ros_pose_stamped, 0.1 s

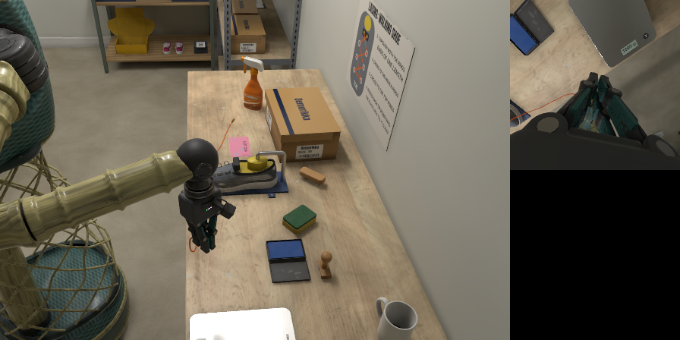R 217 -821 239, -1 -4 -100, -100 -6 1, 4. Base. Camera -181 -1414 1032, 53 57 -63, 75 -66 4
pose: {position: {x: 0.2170, y: -0.8210, z: 0.2395}, orientation: {x: 0.726, y: -0.687, z: 0.013, w: 0.018}}
gripper: {position: 0.0040}
base: {forward: 0.0000, left: 0.0000, turn_left: 0.000}

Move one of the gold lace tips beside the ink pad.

pose: {position: {x: 0.2384, y: -0.8248, z: 0.1863}, orientation: {x: 0.746, y: -0.666, z: 0.015, w: 0.014}}
gripper: {position: 0.0005}
base: {forward: 0.0000, left: 0.0000, turn_left: 0.001}
